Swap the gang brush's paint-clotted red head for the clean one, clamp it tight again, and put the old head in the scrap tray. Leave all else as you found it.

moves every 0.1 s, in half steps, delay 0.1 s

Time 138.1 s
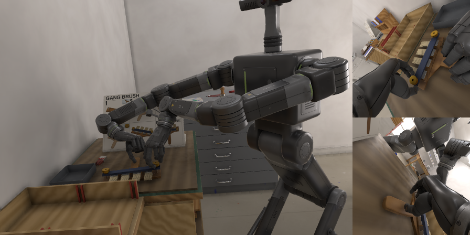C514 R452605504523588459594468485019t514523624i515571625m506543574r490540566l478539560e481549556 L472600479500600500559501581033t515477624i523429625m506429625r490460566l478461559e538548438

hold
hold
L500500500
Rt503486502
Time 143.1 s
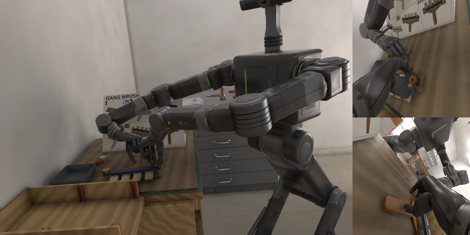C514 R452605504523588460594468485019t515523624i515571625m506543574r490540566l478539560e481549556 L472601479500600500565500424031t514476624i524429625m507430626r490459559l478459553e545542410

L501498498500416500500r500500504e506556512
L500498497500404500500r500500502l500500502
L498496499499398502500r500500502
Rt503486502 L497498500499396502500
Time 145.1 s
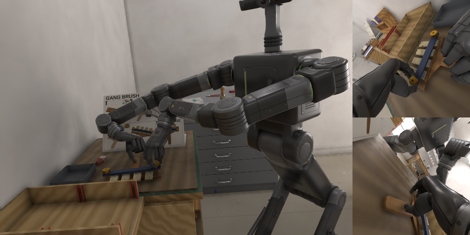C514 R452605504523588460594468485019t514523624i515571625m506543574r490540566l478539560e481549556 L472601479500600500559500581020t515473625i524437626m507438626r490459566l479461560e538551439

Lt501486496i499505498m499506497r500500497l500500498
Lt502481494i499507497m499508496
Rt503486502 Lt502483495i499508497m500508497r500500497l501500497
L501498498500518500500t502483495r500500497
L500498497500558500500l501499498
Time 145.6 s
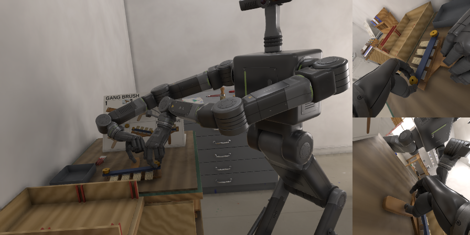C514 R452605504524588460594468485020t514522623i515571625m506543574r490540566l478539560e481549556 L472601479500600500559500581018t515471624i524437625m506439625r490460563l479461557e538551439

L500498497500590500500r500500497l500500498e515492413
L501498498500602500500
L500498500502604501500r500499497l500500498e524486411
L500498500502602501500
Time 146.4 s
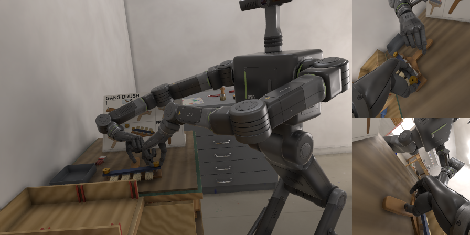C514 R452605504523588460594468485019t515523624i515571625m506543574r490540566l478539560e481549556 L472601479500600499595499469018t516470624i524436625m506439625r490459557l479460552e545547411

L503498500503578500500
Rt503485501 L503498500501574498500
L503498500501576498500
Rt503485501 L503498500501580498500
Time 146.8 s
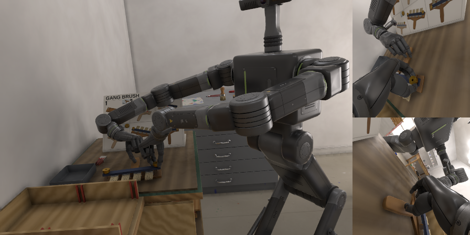C514 R452605504523588459594468485018t515524624i515571625m506543574r490540566l478539560e481549556 L472601479499600499563500422018t515470624i523436625m506438625r490458556l478459551e545543410

L503498500501584498500
Rt503485501 L501498498500586500500
L503498500500568500500
L504498498500536500500
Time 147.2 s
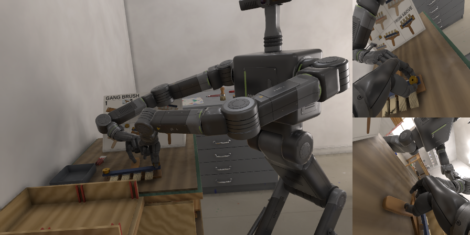C514 R452605504523588460594468485019t514523624i515571625m506543574r490540566l478539560e481549556 L472601479500600500510500400018t515470624i523436625m506438625r490458556l478459551e541547423

Rt503484501 L504498498
hold
hold
L504498498500498500500t500492498i500505499m500504498
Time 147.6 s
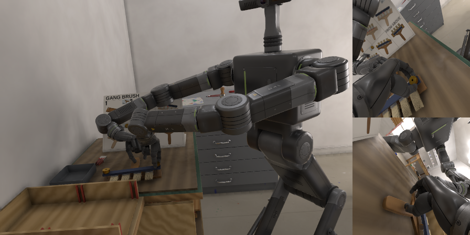C514 R452605504524588460594468485019t514523624i515571625m506543574r490540566l478539560e481549556 L472601479500600501494500400018t515470624i523436625m506438625r490458556l478459551e539547429

L506498499500490500500t501500500i500501500m500501500
L504498498500460500500t500501500i500499500m500499500e517502441
L504498498498428499500t501501500i500498500m500499500
L504498498500416500500t501501500i500497500m500498500
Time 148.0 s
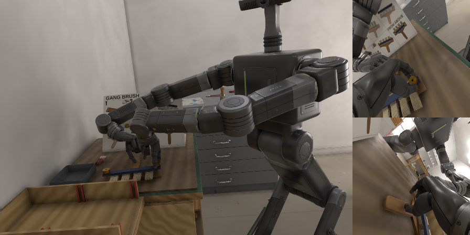C514 R452605504524588460594468485019t514523624i515571625m506543574r490540566l478539560e481549556 L472601479500600500505500400021t514472624i524435625m506437626r490458556l478459551e540547424

L503500500502416501500t501502500i500497500m500499499
L502500501502420501500t500504500i500495500m500494499r500500503l500500502
L502498501502424501500t500504500r500501504l500501503e511474471
L503498502502428501500i500498500r500502507l501502506e508502486
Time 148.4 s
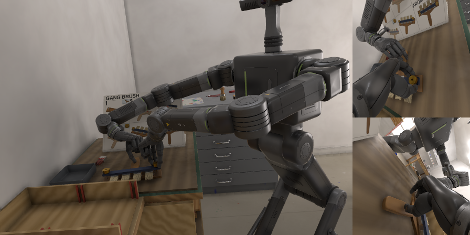C514 R452605504523588460594468485020t514522624i515571625m506543574r490540566l478539560e481549556 L472601479500600499559500419027t515474624i524431625m506432625r490458557l478459551e545544410

L503498502500424500500m500499500e508542503
L502500501500412500500m500501500r500501504l500501504e503556520
L498498499500400500500l500500502
Rt503486501 L498498499499396502500r500500502l500500502
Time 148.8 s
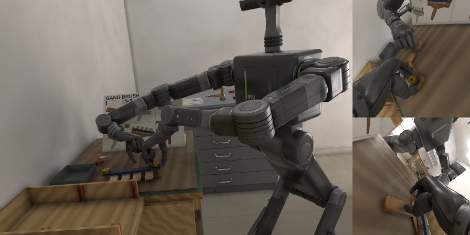C514 R452605504523588460594468485020t514522624i515571625m506543574r490540566l478539560e481549556 L473601479500600499593499463033t515477624i524429625m506428625r490460564l479461558e546549410

L500496500499396502500
L500498500499396502500
L502498501500398500500e474506592
L503500500498398499500e472488598
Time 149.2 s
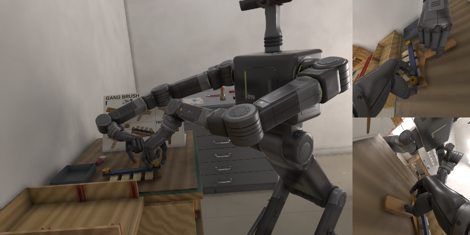C514 R452605504523588459594468485019t514523624i515571625m506543574r490540566l478539560e481549556 L472601479500600500594500535032t515477624i524429625m506429625r490460565l479461559e542553423

L503498500498412499500e476478589
L503498500498448499500
hold
Rt504486502
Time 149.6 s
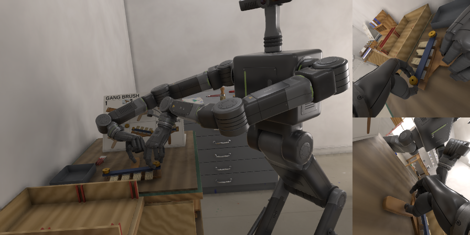C514 R452605504524588459594468485019t514523624i515571625m506543574r490540566l478539560e481549556 L472601479500600500559501580032t515477624i524429625m506429625r490460566l479461559e538551438

hold
Li500502500m500502500
Lt500496500i500505500m500505500
Lm500505500
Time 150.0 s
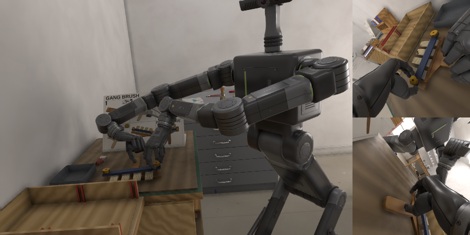C514 R452605504523588460594468485019t514523624i515571625m506543574r490540566l478539560e481549556 L472601479500600499559500581032t515477624i524430625m506430625r490460566l479461559e538551439

Rt504486501 Li500505500m500505500
Lt500497500i500505500m500505500
Lt500497500i500505500m500505500
Lt500501500i500500499m500503500
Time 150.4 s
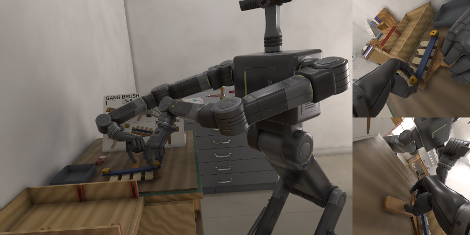C514 R452605504523588460594468485019t514523624i515571625m506543574r490540566l478539560e481549556 L472601479500600499559500581022t515473624i524436626m506437626r490460566l479461559e538551439

Lt501495499i499503499m500502499
Lt501488497i499506498m500505497r500500498l501499498
Lt501487497r500500497
L501500498500502500500t501490498l501500497
L501498498500534500500t502489497i499507498m499506498r500500497l500500498
L500498500500572500500r500500497l500500498
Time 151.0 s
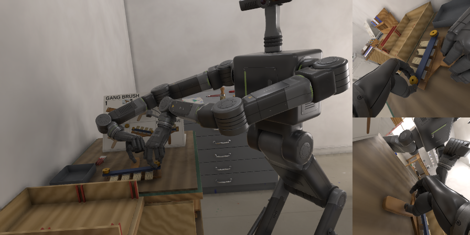C514 R452605504523588460594468485019t514523624i515571625m506543574r490540566l478539560e481549556 L472601479500600499559500581019t514471624i524436625m507438625r491460563l479460557e538551439

L501498498502596501500r500500497l500500498e517490407
L501498498502604501500
L502498501500602500500t500490497r500500497l500499498
L502500501501602498500t499488497i499508498l500499498e524486431
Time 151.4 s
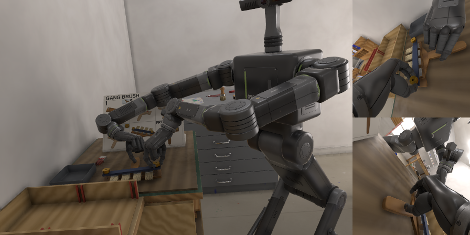C514 R452605504523588460594468485019t515523624i515571625m506543574r490540566l478539560e481549556 L472601479500600499595501533018t516471624i524436625m506439625r491460560l479461555e541549422

Rt503486500 L502498501501602498500t499487496i498509497m500506497r499499498l500499498
L503500502503604500500t500485496i498510497m500507497l500499498e514468456
Rt503485501 L503500502503594500500r500499499e503450475
L503498500503582500500r500499499l500499499
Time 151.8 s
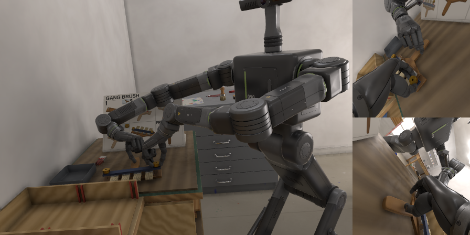C514 R452605504523588460594468485019t515523623i515571625m506543574r490540566l478539560e481549556 L472601479500600499592500461018t515470624i523436625m506438625r490460557l478459552e545545410

L503498500500576500500r500498499
L503498500500574500500
L503498500501576498500
Rt503486502 L503498500501578498500
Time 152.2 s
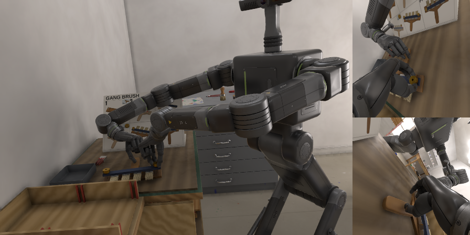C514 R452605504524588459594468485019t515523623i515571625m506543574r490540566l478539560e481549556 L472601479499600499557500418018t515470624i523436625m506438625r490458556l478458551e545544410

L504500501501584498500
L504498501501582498500
L506498499501556498500t500488496
Lt500486496
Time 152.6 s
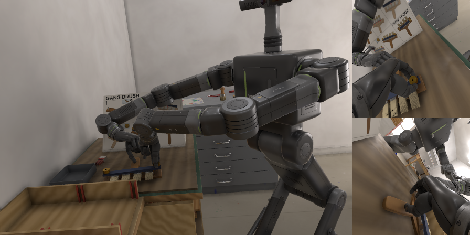C514 R452605504524588460594468485019t514523624i515571625m506543574r490540566l478539560e481549556 L472601479499600501504501400018t515470624i523436625m506438625r490458556l478458551e540548424

hold
hold
L506498499t501492498i500505499m500504499
L506500499497490500500t501500500i500501500m500501500e500494486
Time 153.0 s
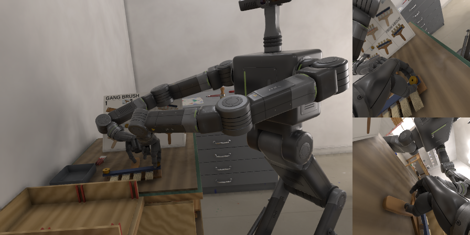C514 R452605504524588460594468485018t514524624i515571625m506543574r490540566l478539560e481549556 L472601479500600501494501400018t513470624i523437625m506438625r490458556l478458551e539547428

Rt504485501 L506500499497460500500t501501500i500499500m500499500
L505500496498428499500t501501500i500498500m500498500
L505500496501414498500t501501500i500497500m500498500
Rt504485501 L502498497502416501500t500502500i500497500m500499499e525478434
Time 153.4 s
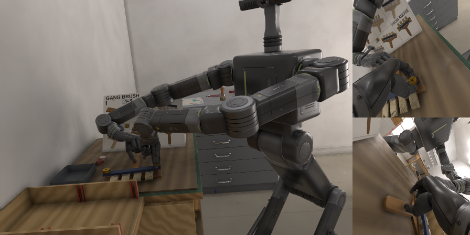C514 R452605504524588460594468485019t514523624i515571625m506543574r490540566l478539560e481549556 L472601479500600499519499402022t514473624i524435625m506435626r490458556l478458551e542547419

L500500500502422501500t500504500i500495500m500495499r500500503l501502502
L502500501502424501500t501504500i500496500r500501504l500501503e507470473
L503498502500426500500i500497500m501496500r500503504l500502506e509508487
Rt503486502 L503498502500422500500i500499500r500501505e509546501
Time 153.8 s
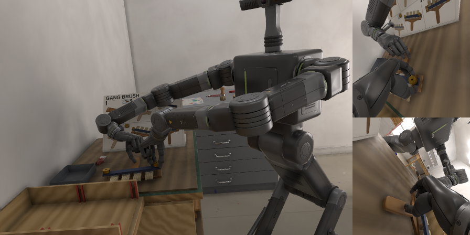C514 R452605504524588460594468485020t515522624i515571625m506543574r490540566l478539560e481549556 L473601479500600500569500428031t514476624i524430625m506430625r490458559l478460553e545542409

L500498500500410500500r500501505l500500503e503556520
L498498499500400500500r500500504l501500502
L498496499499396502500
L500498500499398502500
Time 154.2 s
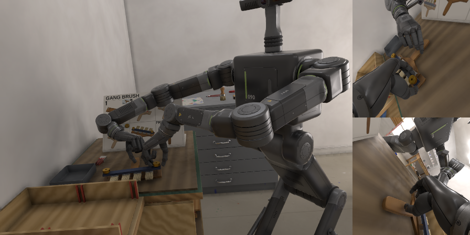C514 R452605504523588460594468485019t515523624i515571625m506543574r490540566l478539560e481549556 L473601479501600500598499481033t515477624i524429625m507429625r490460565l478460558e546550412

L500498500499396502500r500500501l500500501
L501500498500396500500e473506594
L501500498498396499500
L503498500498412499500e476480589
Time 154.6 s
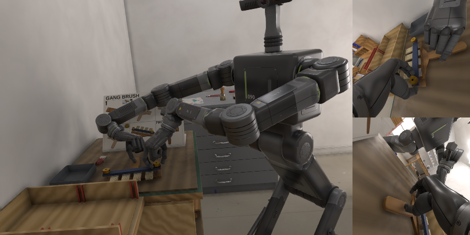C514 R452605504523588459594468485019t514523624i515571625m506543574r490540566l478539560e481549556 L472601479500600500586500551033t515477624i524429625m507429625r490460566l479461559e541553427

Rt503486501 L504500501498450499500m500501500
hold
hold
hold
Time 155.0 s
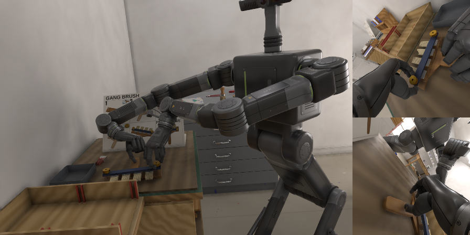C514 R452605504523588459594468485019t514523624i515571625m506543574r490540566l478539560e481549556 L473601480500600500559501581033t515477624i524429625m507429625r490460566l479461559e538551438

Lt500499500i500502500m500501500
Lt500496500i500505500m500505500
Li500505500
Lt500496500i500505500m500505500
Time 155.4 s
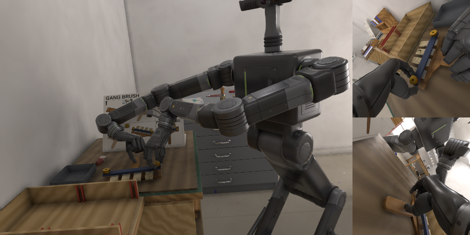C514 R452605504523588460594468485019t514523624i515571625m506543574r490540566l478539560e481549556 L473601479500600499559500581030t515476624i524431626m506431625r490460566l479461559e538551439

Lt500497500i500506500m500505500
Lt500497500i500501499m500505500
Lt501500500i500502499m500501500
Rt504486500 Lt501493498i499505498m500502498r500500499l500500499
Lt501488497i499508498m499505497r500500497l500500497
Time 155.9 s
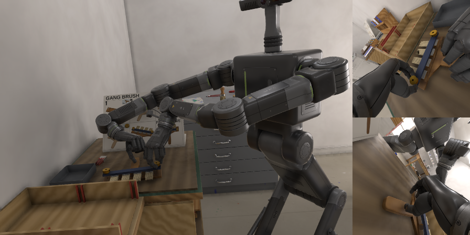C514 R452605504523588460594468485019t514523624i515571625m506543574r490540566l478539560e481549556 L473601479500600499559500581022t515473624i524435625m507436626r490460566l479461559e538551439

Ll501500497
L500498500500502500500r500500497
L500498500500532500500m500504499r500500497l501499498
Rt504487502 L501498498500572500500r500500497l500500498e510492426
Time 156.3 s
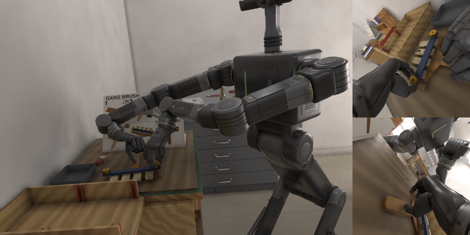C514 R452605504524588460594468485020t514522623i515571625m506543574r490540566l478539560e481549556 L473601479500600499561500579019t515471624i524436625m506437624r490460563l479460556e538551439

L501498498500596500500r500500497l500500498
L501498498500604500500r500500497l500500498
L502498501503602500500t500488497i498508498m500505498l500499498e527488416
L502498501503604500500t500489497m500504498r500499498l500499498
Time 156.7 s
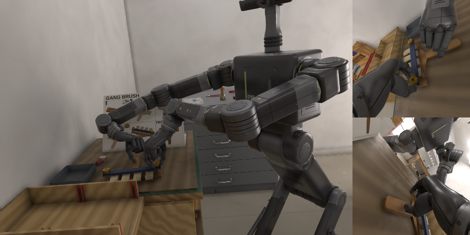C514 R452605504523588460594468485019t515523624i515571625m506543574r490540566l478539560e481549556 L472601479500600499597500525019t515471624i524436625m506437625r491460559l479460553e541550422

Rt504487502 L502498501502604501500t500488497m500505498l500499498
L503498502500604500500t501486496i499510498m500506498r499499499e514468456
Rt503487502 L503498502500594500500i499510497m500507497r499499499l500499499e500446476
L504498501503584500500i499511497e496462492
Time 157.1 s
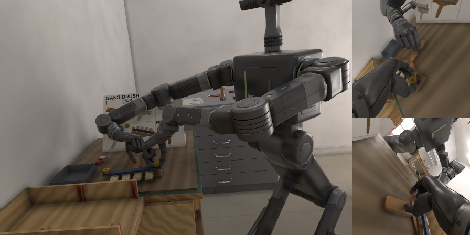C514 R452605504523588460594468485019t515523624i515571625m506543574r490540566l478539560e481549556 L472601479500600499589500454019t515470624i524435626m506437625r490459557l478459551e546546410

L503498500503576500500t501486496r500499499
L503498500501574498500
L504498501501576498500
L504498501501580498500
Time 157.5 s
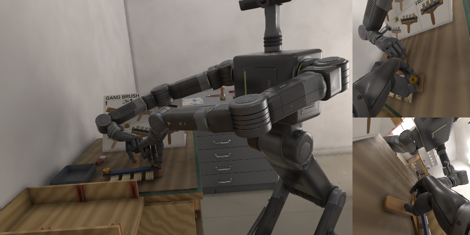C514 R452605504523588459594468485018t515524624i515571625m506543574r490540566l478539560e481549556 L472601479499600500552500415019t515470624i524436626m506437625r490458556l478458551e545543410

Rt503486501 L504498501501584498500
L506498499498582499500
Rt503485501 L506498499500556500500
hold
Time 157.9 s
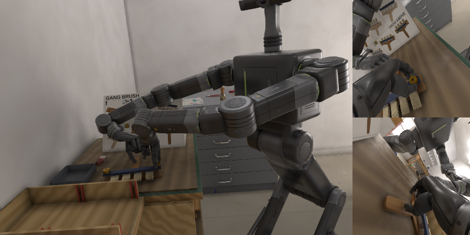C514 R452605504523588459594468485018t514524624i515571625m506543574r490540566l478539560e481549556 L472601480499600500499500400019t515470624i524436626m506437625r490458556l478458551e540547424

hold
hold
hold
Rt503485501 L506498499498498499500t501493498i499505499m500504499r500499500
L506498499498490499500t501500500i500500501m500501500r500500499
